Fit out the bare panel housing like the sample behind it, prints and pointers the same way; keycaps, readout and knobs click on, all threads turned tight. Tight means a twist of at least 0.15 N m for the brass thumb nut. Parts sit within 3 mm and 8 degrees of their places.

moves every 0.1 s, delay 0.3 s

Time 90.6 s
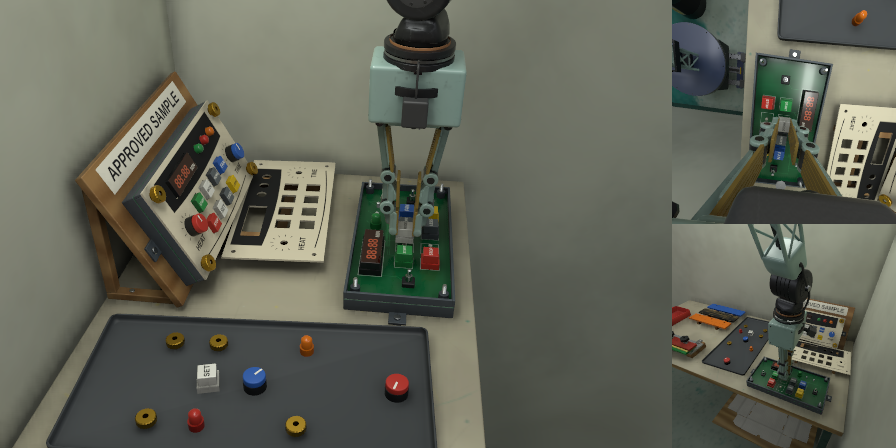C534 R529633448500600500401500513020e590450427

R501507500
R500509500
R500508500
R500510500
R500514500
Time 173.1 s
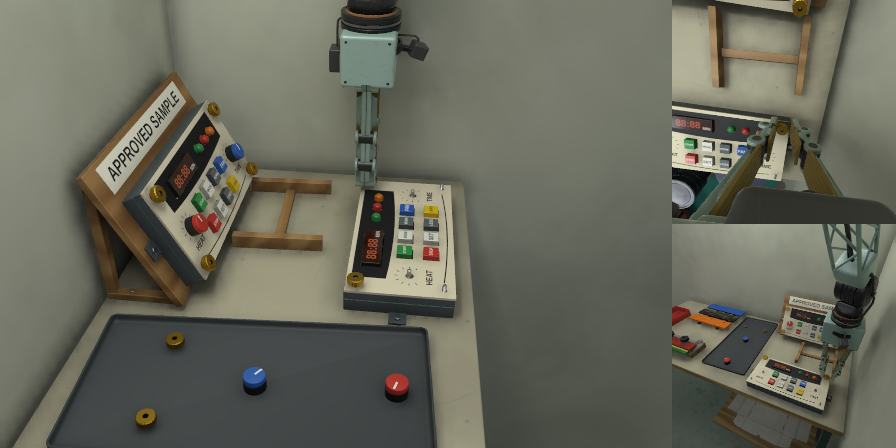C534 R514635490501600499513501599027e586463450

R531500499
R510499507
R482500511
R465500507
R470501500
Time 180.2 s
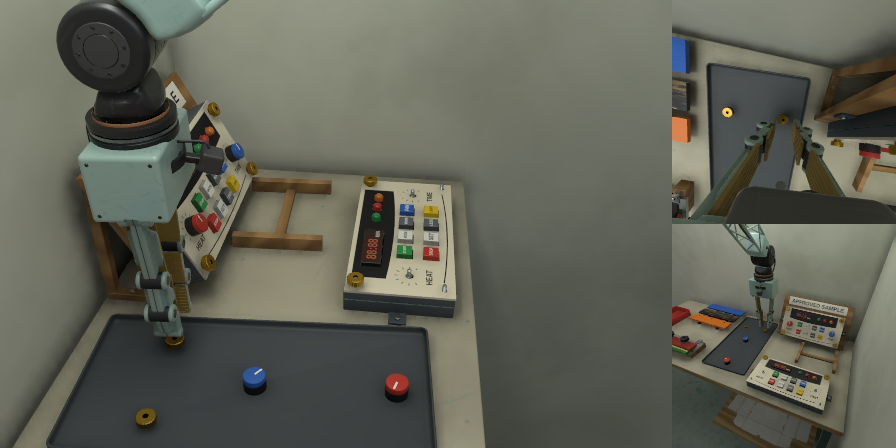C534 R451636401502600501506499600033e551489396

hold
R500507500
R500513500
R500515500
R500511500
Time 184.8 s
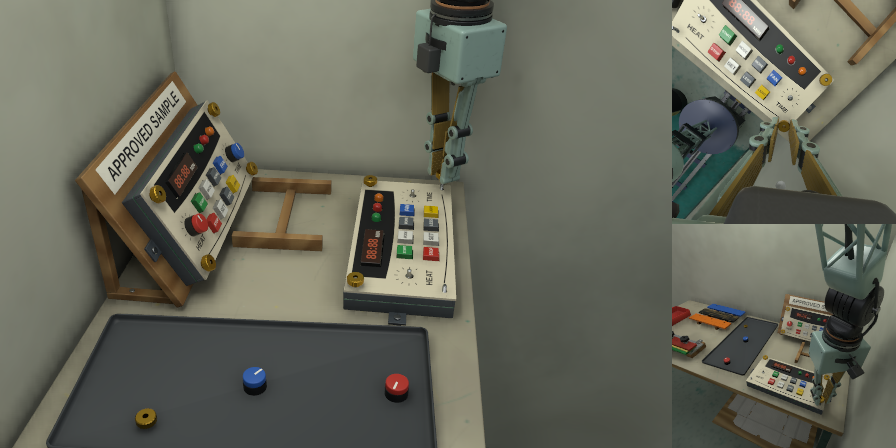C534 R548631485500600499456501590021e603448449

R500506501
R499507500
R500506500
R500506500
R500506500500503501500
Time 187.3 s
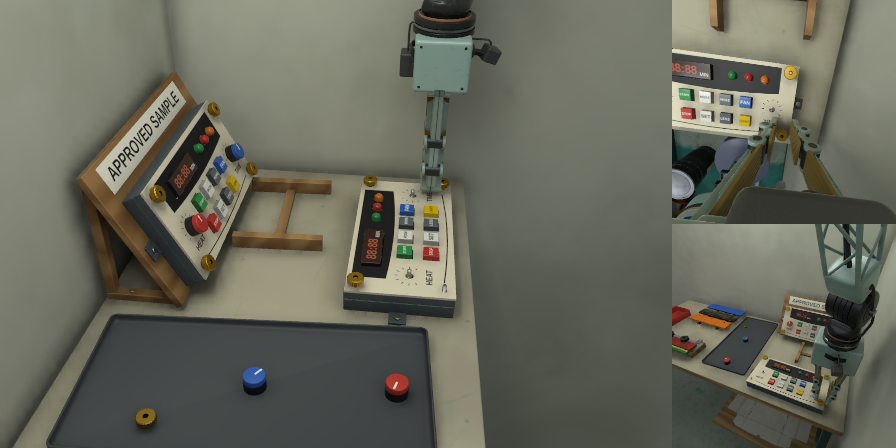C534 R543635485501600500514500599026e598453450

R510499506499500500500
R483501510
R467500506
R470501501
R490500494
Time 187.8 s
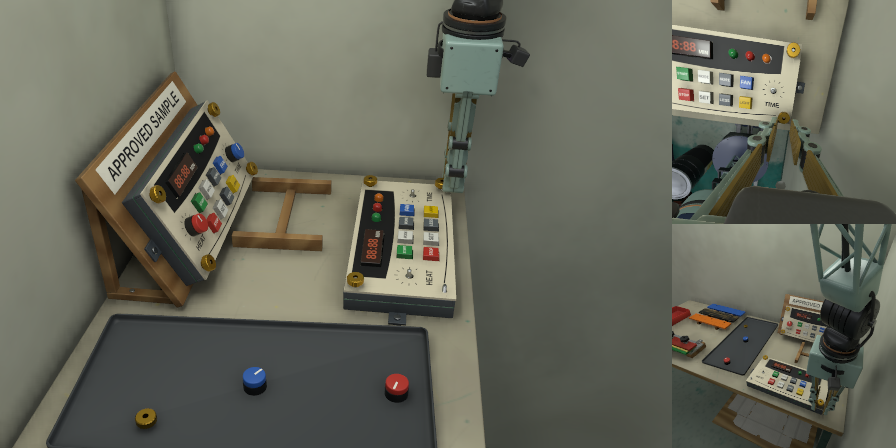C534 R552635485499600500513500599026e603449450

R517500490
R533500493
R530500500
R511499507
R483500510
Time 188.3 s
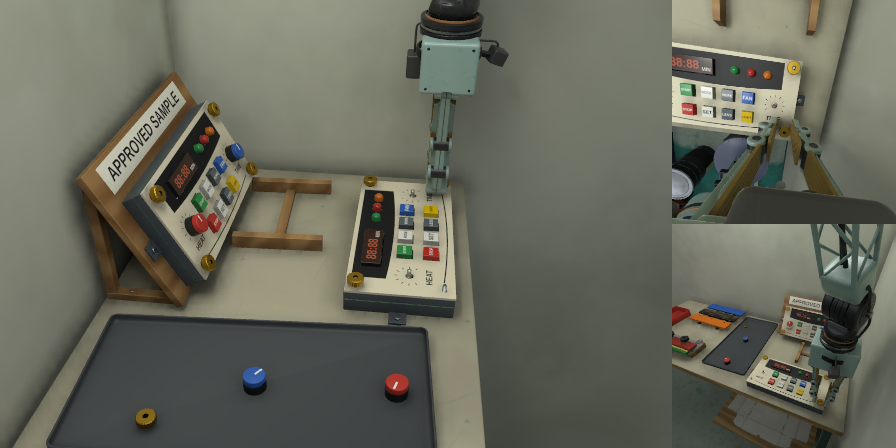C534 R547635484500600501513499599026e599451449

R466500506
R469501501
R490500494
R517500490
R533500493
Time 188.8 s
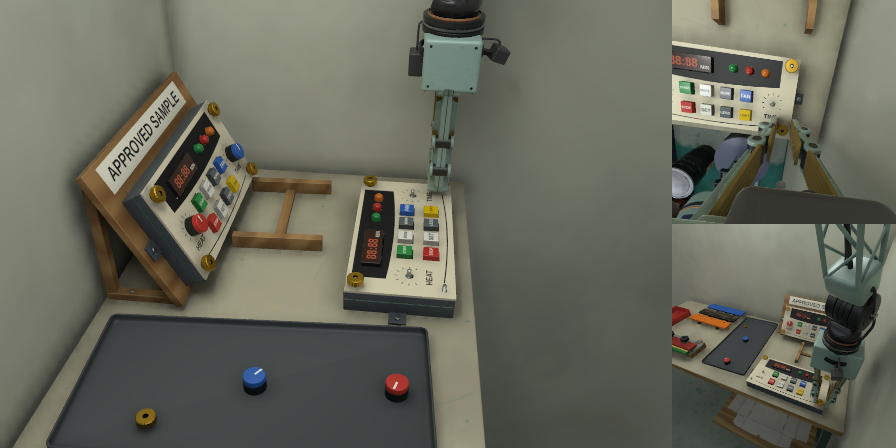C534 R544635486500600499513501599026e600451450

R530500499
R511500506
R483500510
R466500507
R470500501
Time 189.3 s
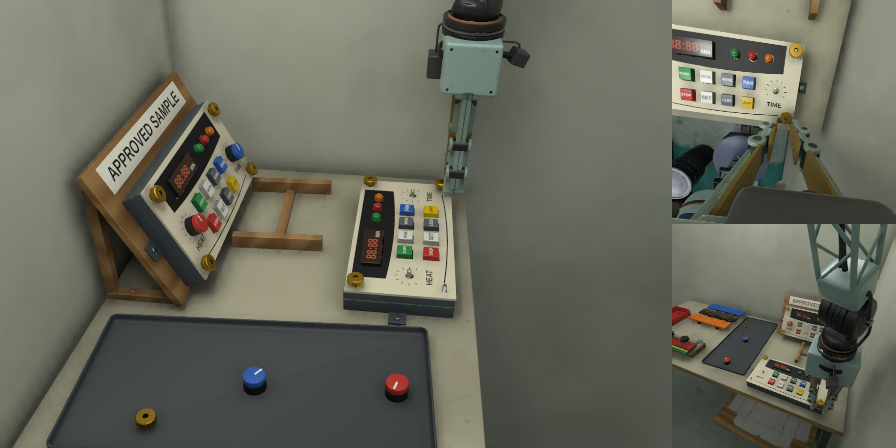C534 R553635484499600501513499599026e603449449

R490500494
R517500490
R533500493
R531500499
R511500506
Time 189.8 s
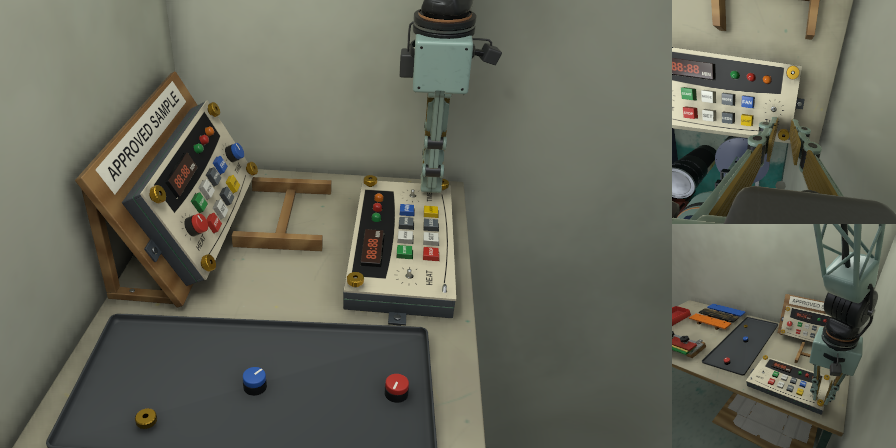C534 R544635485501600500513500599027e598452450

R483500510
R466500507
R470501501
R490501494
R517500490
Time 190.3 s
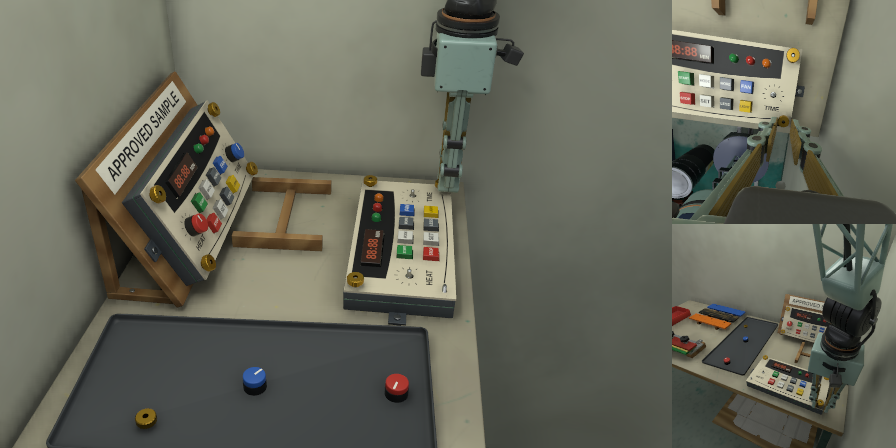C534 R548635485500600500513500599026e602450450

R533499493
R530499500
R511499507
R483500510
R466500506
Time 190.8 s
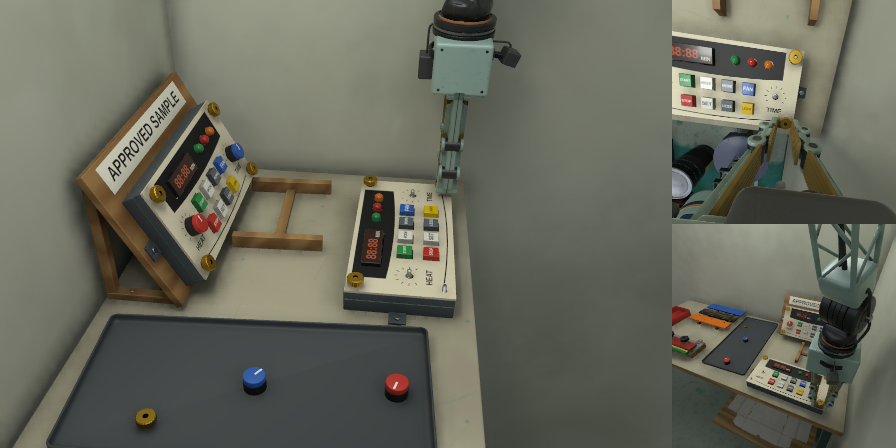C534 R551635484499600501513499599026e601450449

R470501500
R490501494
R517500491
R533500494
R530500500
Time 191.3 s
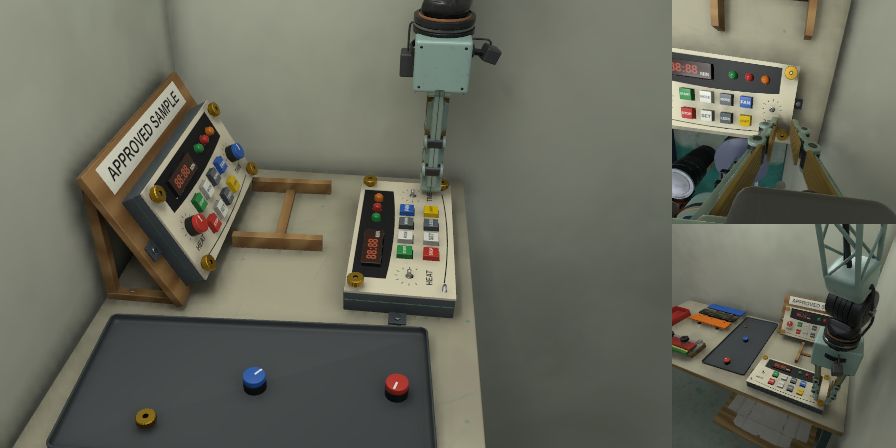C534 R543635485501600500513500599026e598452450

R511499506
R483500510
R467500506
R470500501
R490500494
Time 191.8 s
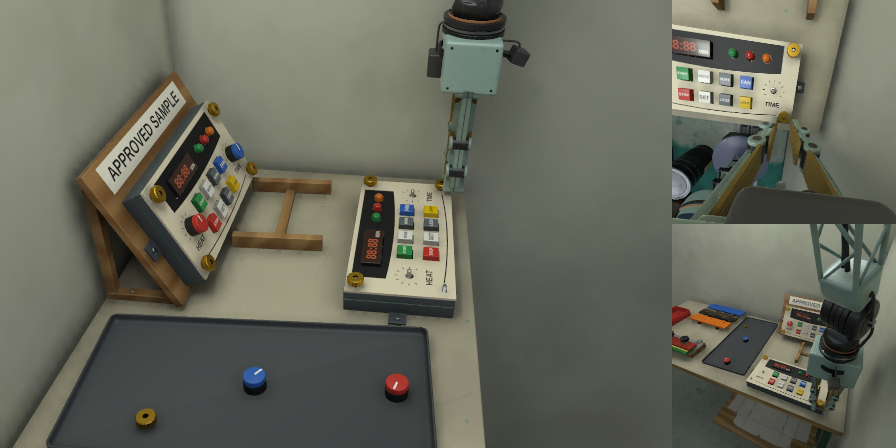C534 R552635485499600500513500599027e603449450

R516500490
R533500494
R530500500
R510500507
R483500510
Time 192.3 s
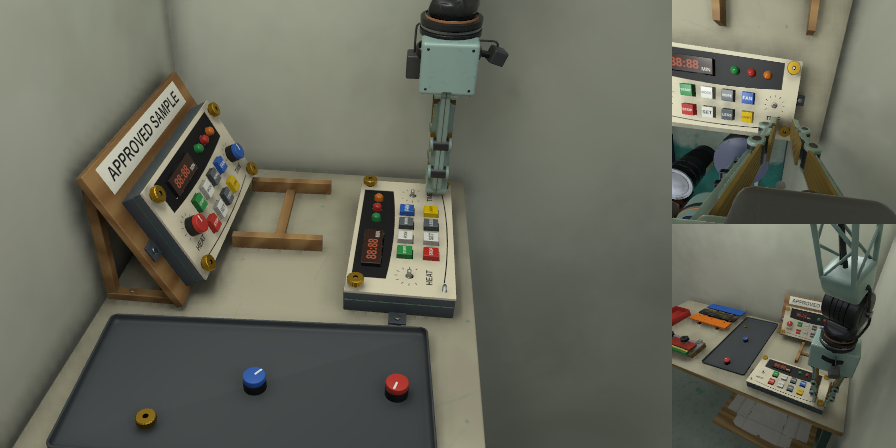C534 R547635484500600501513499599026e599451449

R466500506
R470500500
R490500494
R518499490
R534500494
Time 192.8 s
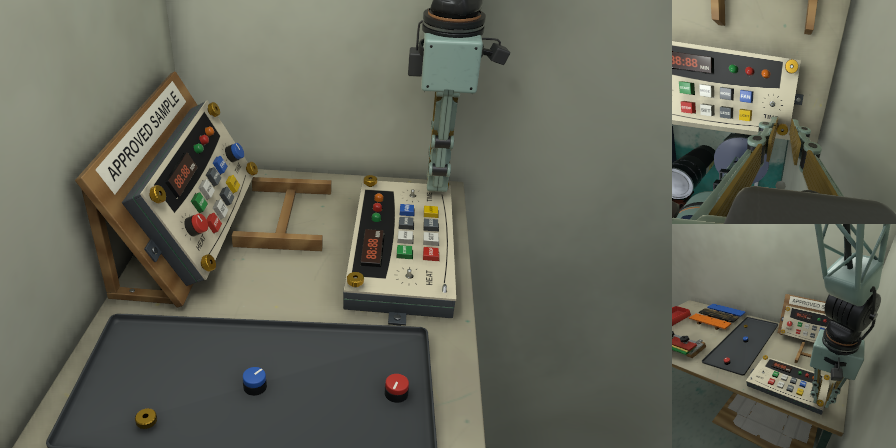C534 R544635486500600500513500599026e600451450

R530500499
R510500506
R483500510
R466500507
R469501501
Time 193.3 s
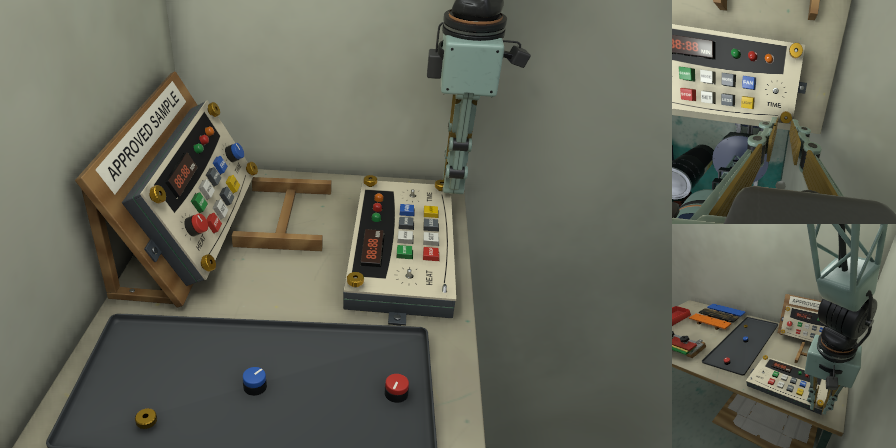C534 R553635484499600501513499599026e603449449

R488501494
R508500494
R517499499
R516499501
hold
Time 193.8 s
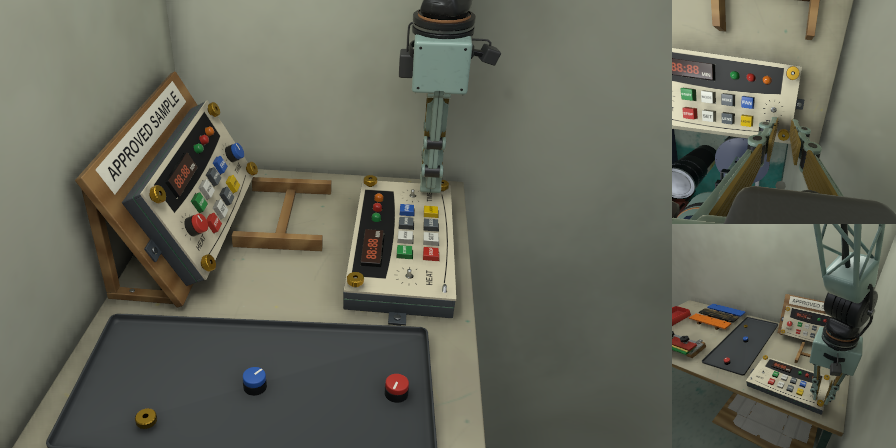C534 R543635485501600500513500599026e598453450

hold
hold
R500500500500500500485
hold
hold
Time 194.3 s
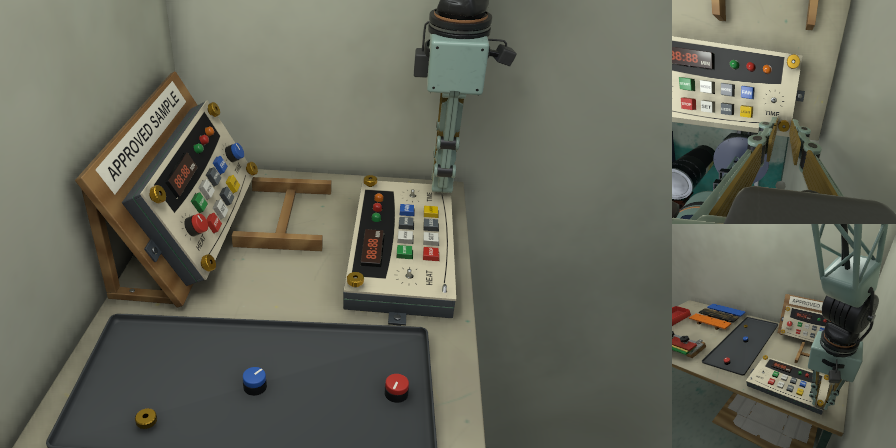C534 R548635485500600500513500599026e601450450

hold
hold
hold
R500501500500503500500
R500502500500517500500
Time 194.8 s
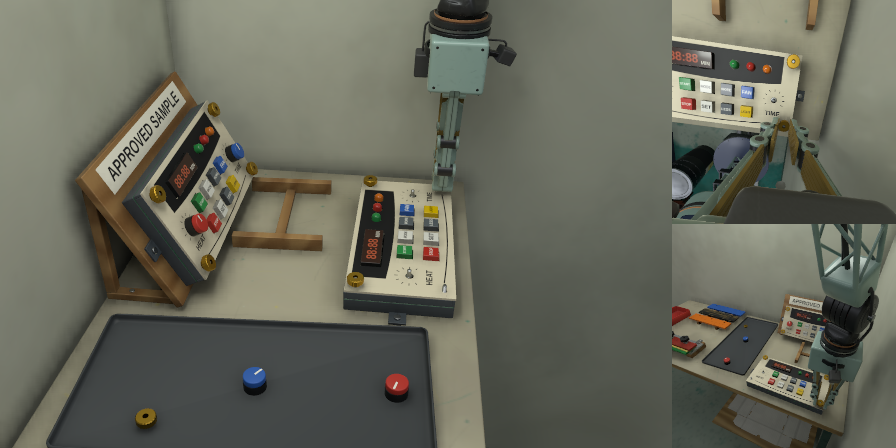C534 R548635485500600500513500599020e601450450

R500503500500533500500
R500504500500541500500
R500504500499543500500
R500504500499544500500
R500503500500544500500
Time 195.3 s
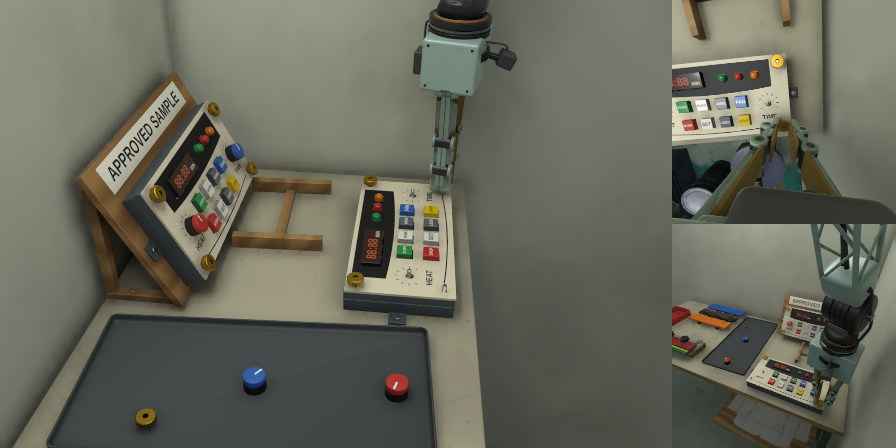C534 R548635485500600501542499591020e600450450

R500503500500543500500
R500502500500543500500
R500502500500543500500
R500501499500540500500
R500501500500526500500
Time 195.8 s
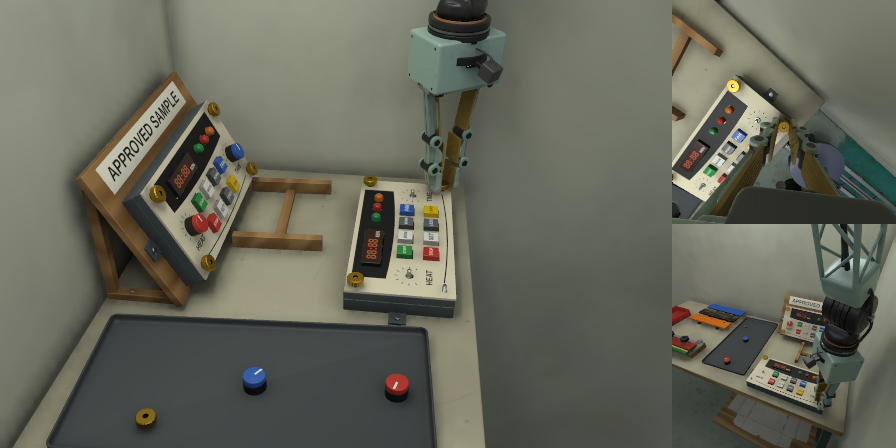C534 R548636485500600500594500535021e600451450

R500501500500511500500
hold
hold
R500501500500501500511
hold
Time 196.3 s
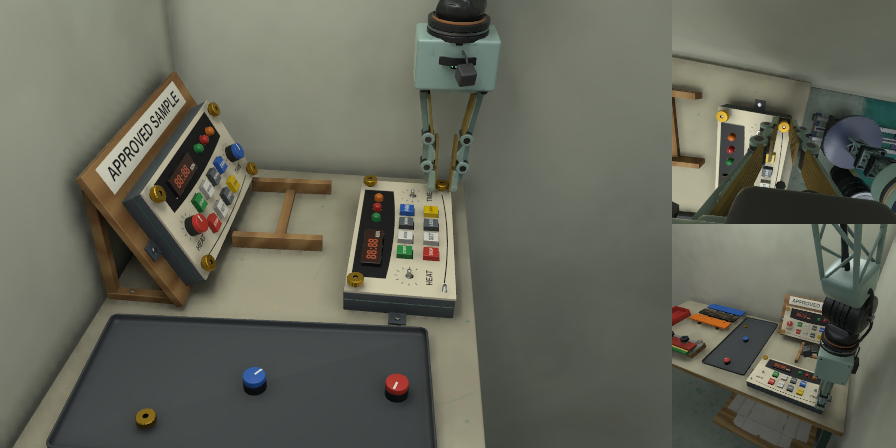C534 R548636485501600500600500491021e600451450

hold
hold
R500498500
R498490498
R495482493500498501500
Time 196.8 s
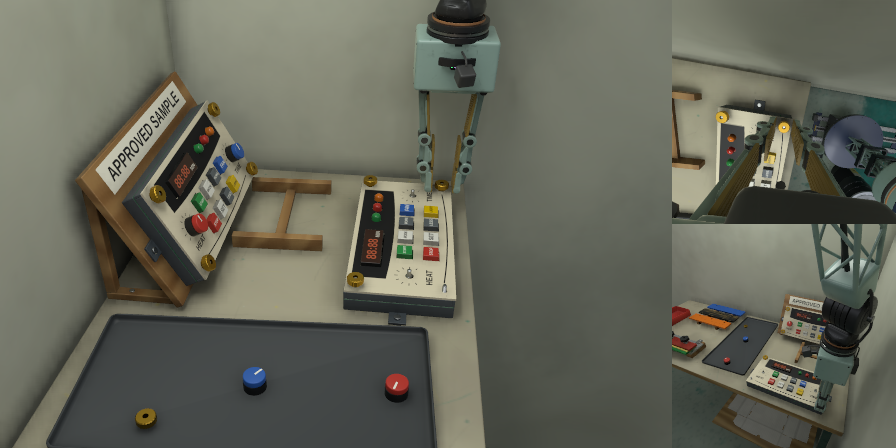C534 R548636485501600500599499490033e600451450

R484481480500491500500
R472486466500483500500
R462493456500477499500
R460497452500474500500
R458501450499474500500
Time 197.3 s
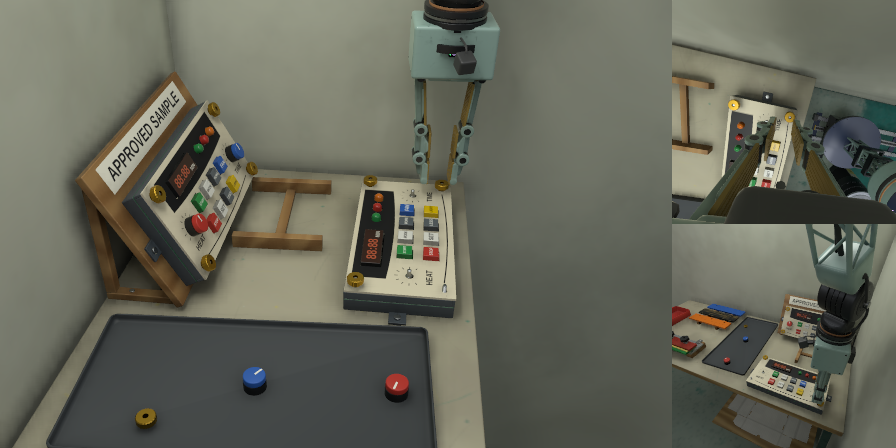C534 R543629479500600500600500498033e601448446

R458501450499474501500
R458501450498474501500
R458501450498474501500
R458501450498474501500
R458500449499474501500
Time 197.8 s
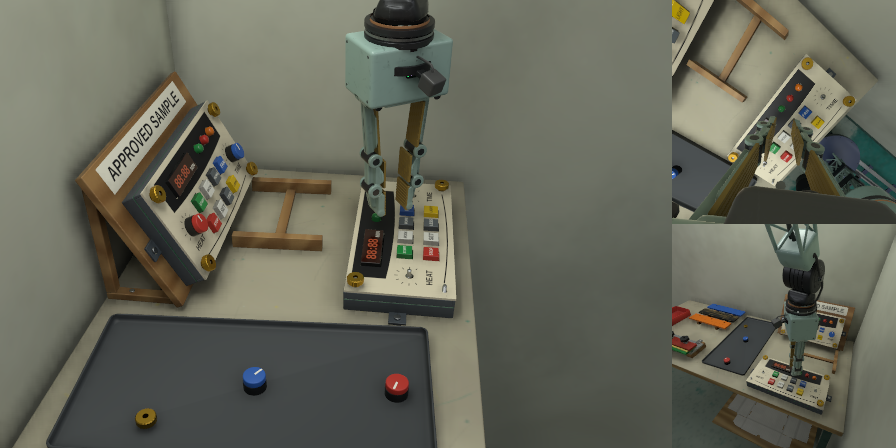C534 R521628454501600501590498544033e590450429

R459501450499474501500
R458501450498474502500
R459501450498475502500
R458501450498475501500
R458501450498474501500
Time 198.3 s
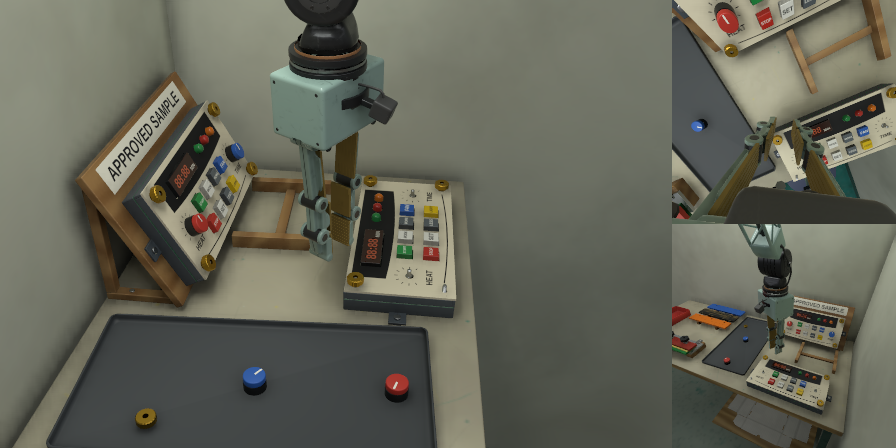C534 R499628428502600502559498580033e578457413

R458501451498474502500
R459500451499474502500
R458501450499474502500
R458502450499474502500
R459501451498475502500
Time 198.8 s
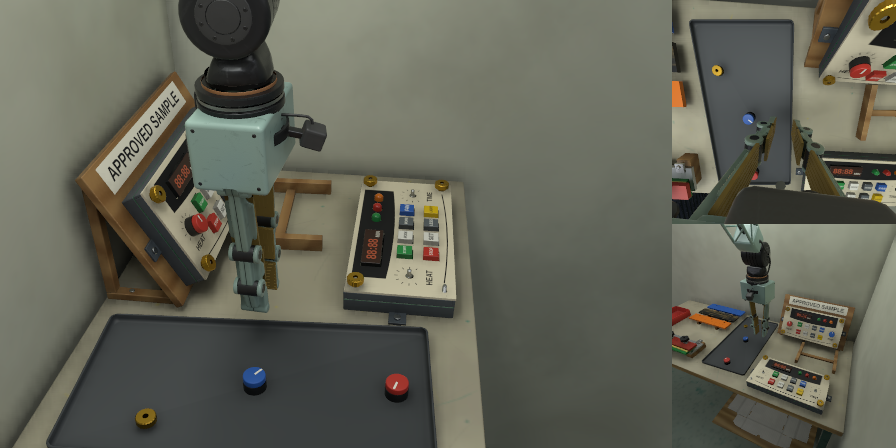C534 R477628402502600501516499599033e567467398

R460503453498476502500
R464507459499478502500
R473515470499482502500
R484522482499487502500
R492521493
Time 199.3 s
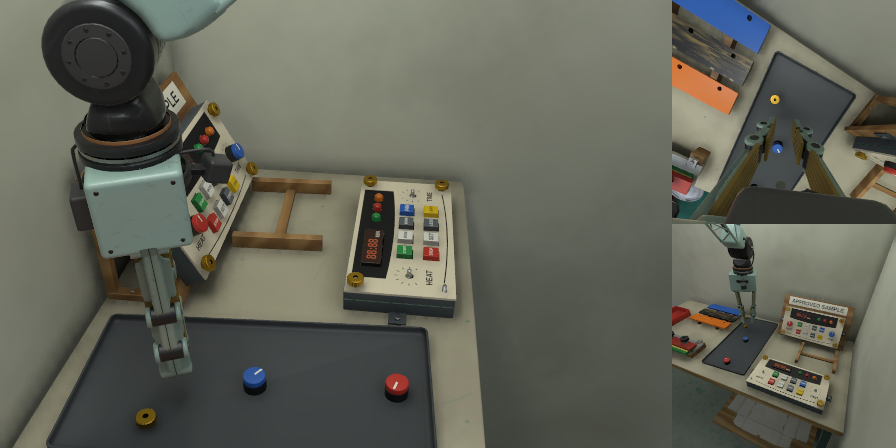C534 R455629377502600501470500595033e556481384

R498515498
R500506501499500502500
hold
hold
R500500500
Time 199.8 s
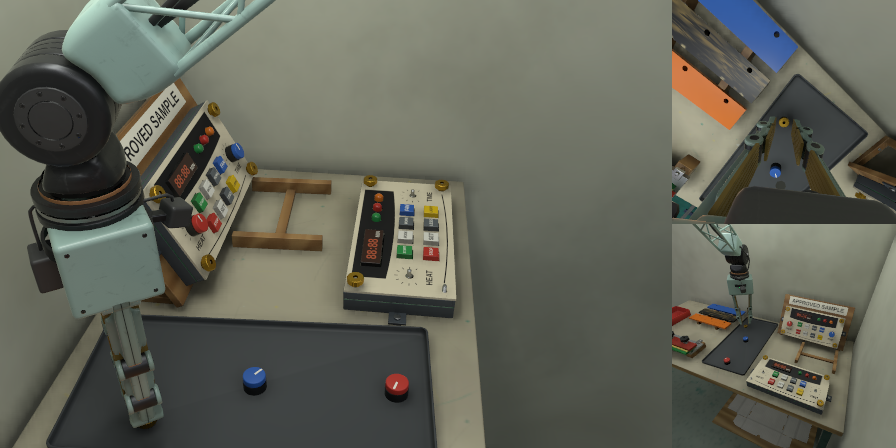C534 R449637370501600501456500590033e549492378

R499502500
R499507500
R500513500
R500514499
R500512500
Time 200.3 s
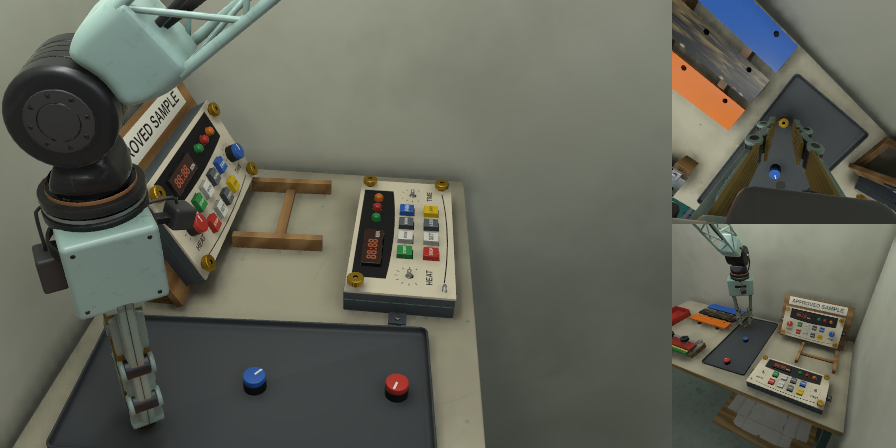C534 R449638370500600500456500590033e549491378

R500507500
R500504500
hold
hold
hold
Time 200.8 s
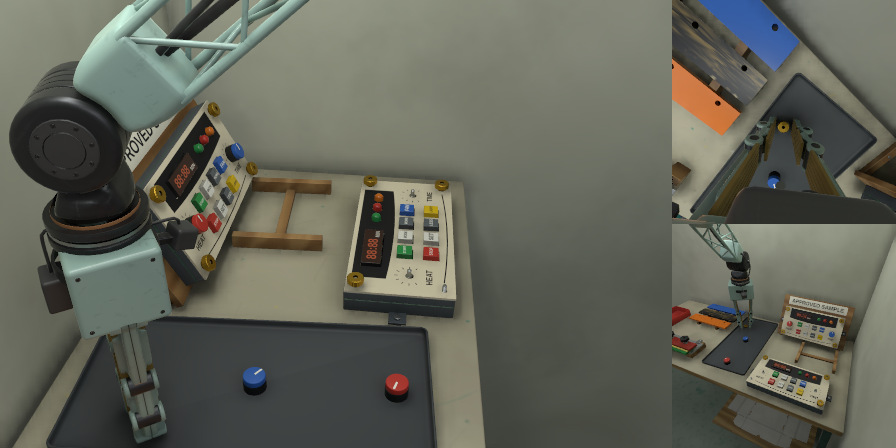C534 R449644370500600500456500590033e548494378

R500500500500500500478
hold
hold
hold
hold
hold
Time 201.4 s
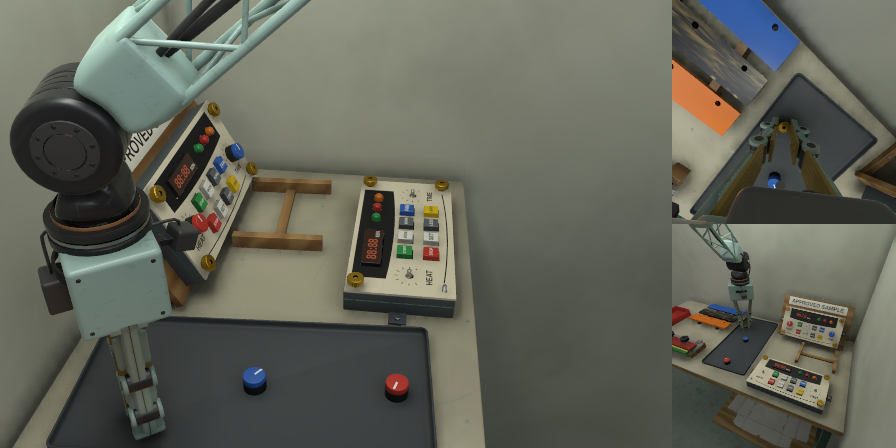C534 R449644370500600500456500590020e548495378

R500495500
R500485500
R504472502
R509462505
R522464512
R539478522
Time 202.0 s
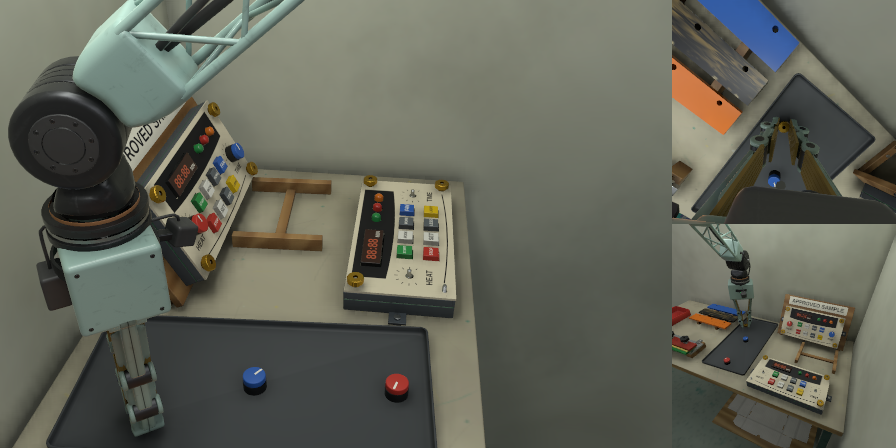C534 R449641370500600500456500590020e548493378

R551493529
R555498531
R556499531
R556500531
R555500531
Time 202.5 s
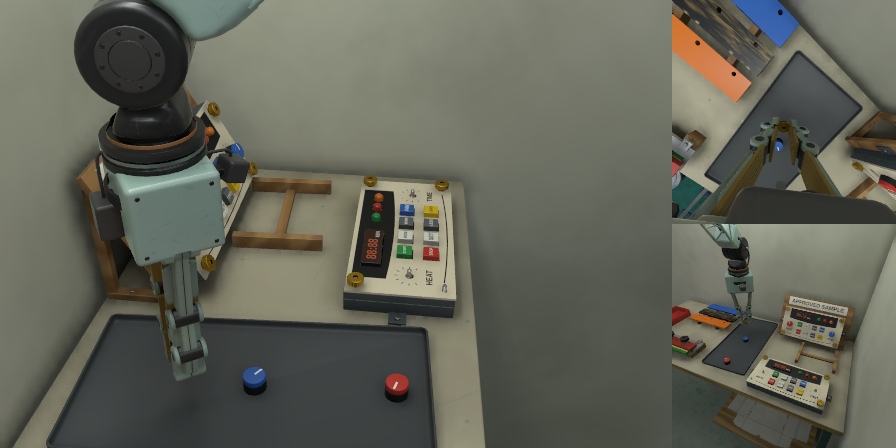C534 R464628378498600500456499590020e561474383

R554500530
R555500531
R555500531
R555500531
R554500530
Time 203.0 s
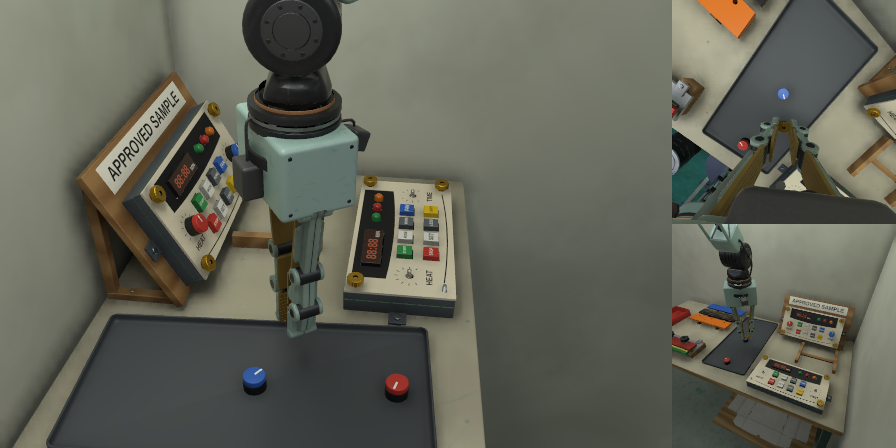C534 R493628394497600500456499590020e576457392

R553500530
R550500528
R542502524
R534505519
R523508514
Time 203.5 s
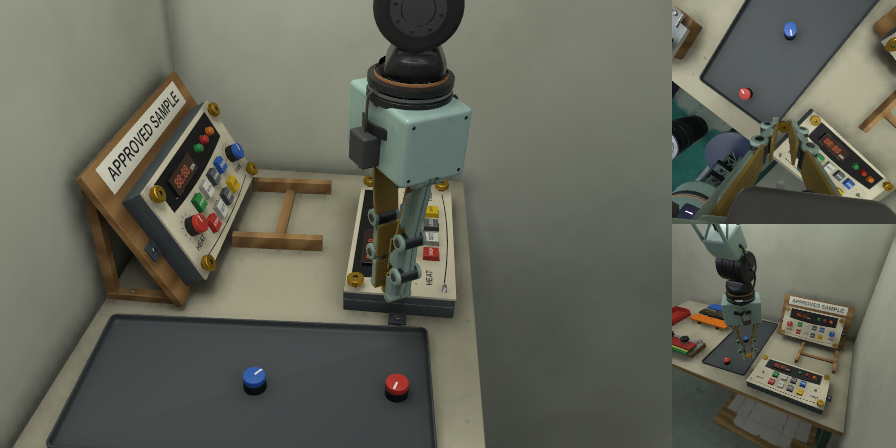C534 R523628409498600500456499590020e590445402

R512509507
R504507503
hold
hold
R500500500
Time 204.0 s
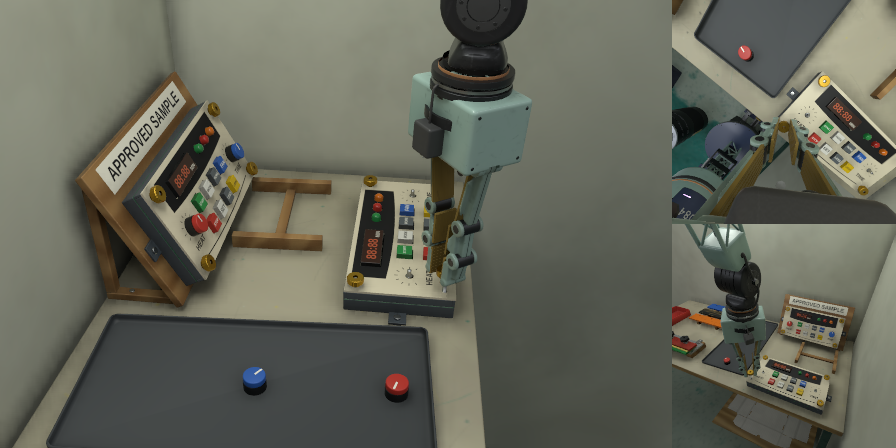C534 R539630418499600500456500590020e595442408

hold
R500503500
R500506500
R500508499
R500507499
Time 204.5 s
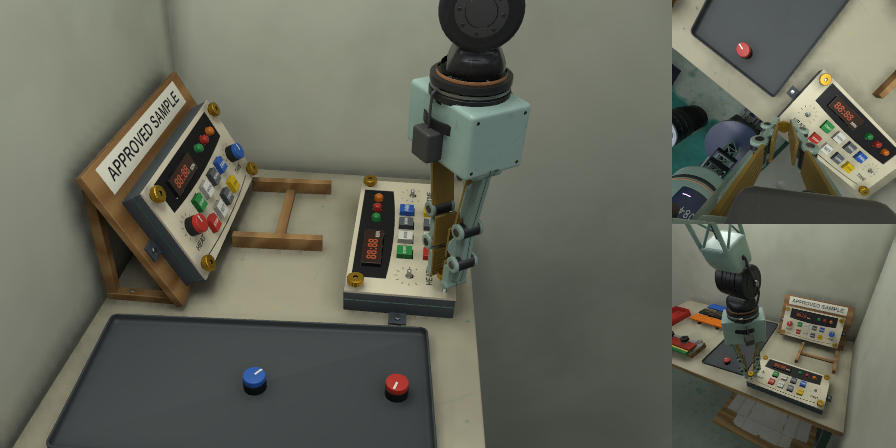C534 R539631418500600500456500590020e594442408

R500506500
R500506500
R500504500500509500500
R500502500500525500500
R500502500500536500500
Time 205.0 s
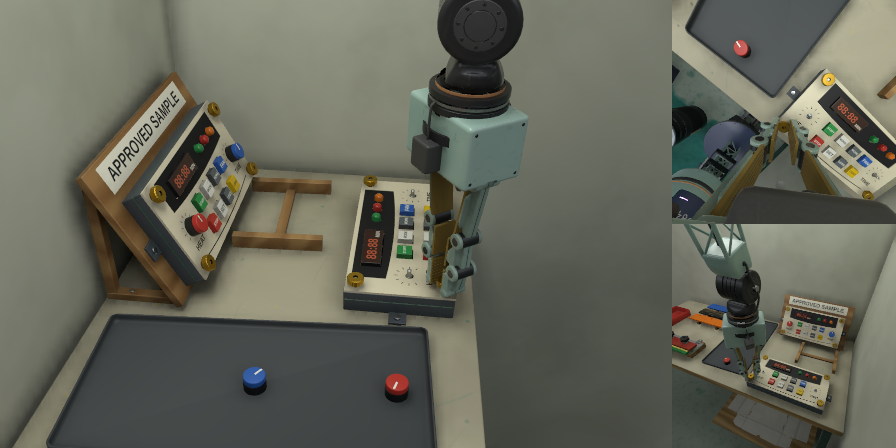C534 R539635418500600500456500590020e592444408

R500502500500540500500
R500502499500531500500
R500502499499516500500
hold
hold
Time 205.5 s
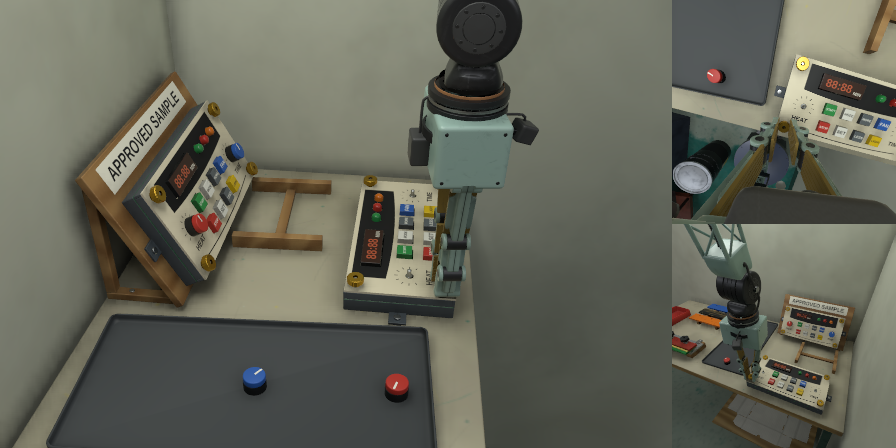C534 R539635418500600500506500600020e591445408

R500502499500500500510
R500502499500500500506
hold
hold
R498499501
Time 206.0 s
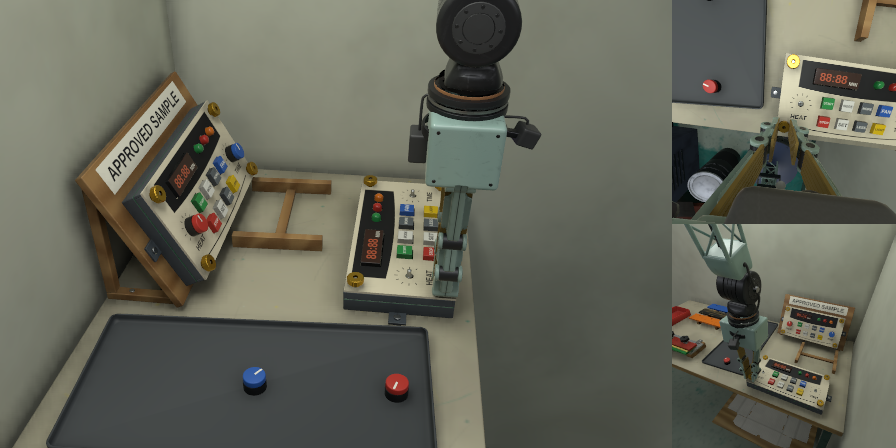C534 R539635418500600500513500599023e591445408

R491499505
R485500507
R487500500
R495500493
R518500491
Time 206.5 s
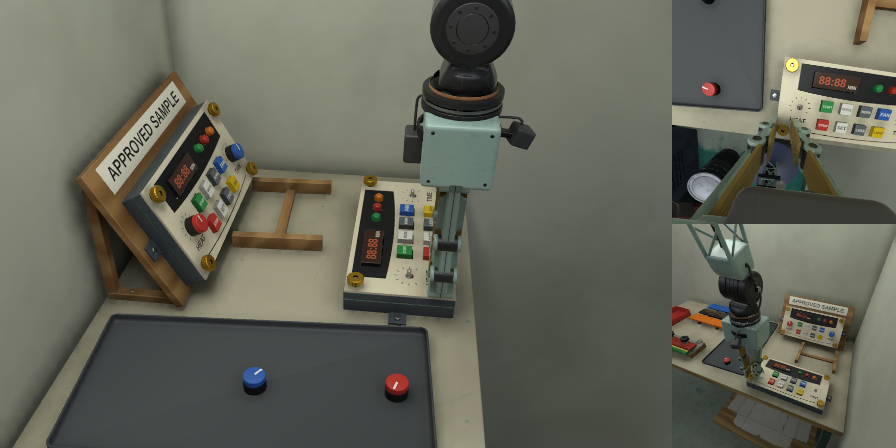C534 R537635419500600500513500599026e590446409

R534500494
R529499500
R510500507
R483500509
R467500506
